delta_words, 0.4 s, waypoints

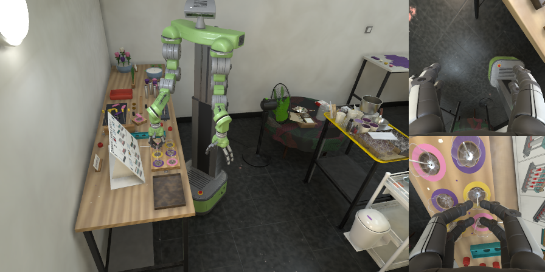R -264 1040 1323, 0 100 1, -100 0 -3, 11, tips 18 -14 147, 18 13 147, -18 12 146, -18 -12 146. L 121 979 1162, 0 100 0, -81 0 59, 126, tips 18 74 147, 18 -74 147, -18 -74 147, -18 74 147. Base. Camera 1122, 2 58 81, 100 -4 0

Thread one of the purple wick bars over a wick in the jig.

R up 3 open 6t500496500i500505500m500505501r500495501 L right 0 B500500500
